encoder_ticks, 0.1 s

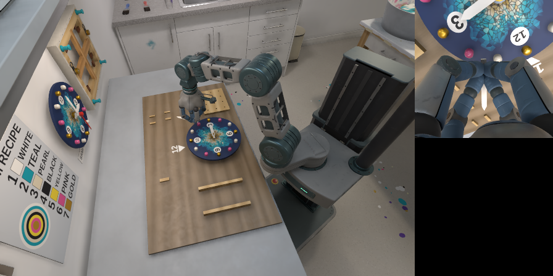R joints 15 56 16 95 -1 68 -58, 350 -412 114, 1 -1 -100, 98 -20 1, 4, tips 0 -11 157, 10 0 158, 0 11 158, -12 0 157. Torso joints 542. Base. Camera 678 224 839, -33 -54 -77, -81 58 -6
2216,2690,2232,3127,2036,2822,1383,4,0,-11,157,10,0,158,0,11,158,-12,0,157,542,0,0,2048

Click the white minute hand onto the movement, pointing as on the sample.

2185,2731,2115,3251,2041,2825,1160,0,0,7,145,-19,0,137,0,-19,137,17,0,138,542,0,0,2048
